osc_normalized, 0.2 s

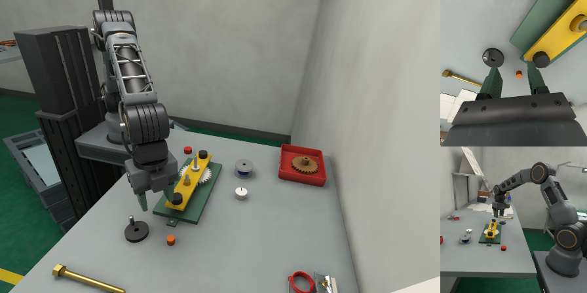R 396 -389 85, 0 0 -100, 68 73 0, 48. Base. Camera 621 -750 482, -19 83 -53, 97 25 5

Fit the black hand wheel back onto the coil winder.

[-0.127, -0.158, -0.059, 0.003, -0.002, 0.178, -0.44, 0.000, 0.000, 0.000]
